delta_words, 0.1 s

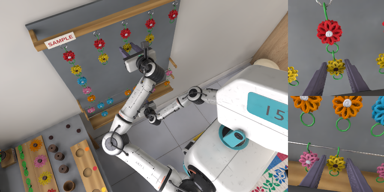R -51 1190 631, -46 37 81, 87 0 49, 52. L -80 666 615, -45 37 81, 87 0 49, 45. Base. Camera 1190, 0 88 47, 100 0 0

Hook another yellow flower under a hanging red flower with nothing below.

R right 0 close 9 L right 0 tipaway 0 open 7 B500500500
